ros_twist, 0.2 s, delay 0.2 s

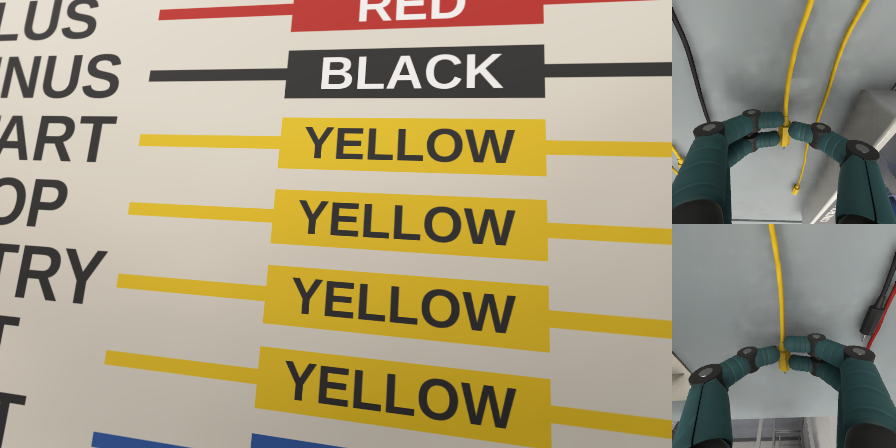R 538 -106 824, -3 -20 -98, 99 -16 0, 5, tips 0 -13 130, 12 8 130, -12 12 131. L 608 327 824, 3 20 -98, -99 16 0, 6, tips 0 13 130, 12 -8 130, -12 -11 131. Base. Head 0 23. Camera 193 0 984, 92 0 -39, 0 -100 0

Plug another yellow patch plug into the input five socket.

right_twist: {linear: {x: 0.032, y: 0.095, z: 0.182}, angular: {x: 0.38, y: -0.09, z: -0.21}}
right_gripper: {position: 0.000}
right_thumb: {thumb_x: 0.000, thumb_y: 0.000, thumb_z: 0.000}
right_index: {index_x: 0.000, index_y: 0.000, index_z: 0.000}
right_middle: {middle_x: 0.000, middle_y: 0.000, middle_z: 0.000}
left_twist: {linear: {x: 0.025, y: -0.133, z: 0.155}, angular: {x: -0.34, y: 0.02, z: 0.21}}
left_gripper: {position: 0.000}
left_thumb: {thumb_x: 0.000, thumb_y: 0.000, thumb_z: 0.000}
left_index: {index_x: 0.000, index_y: 0.007, index_z: 0.001}
left_middle: {middle_x: 0.000, middle_y: 0.008, middle_z: -0.001}
cmd_vel: {linear: {x: 0.000, y: 0.000}, angular: {z: 0.00}}
head: {pan: 0.00, tilt: 0.00}
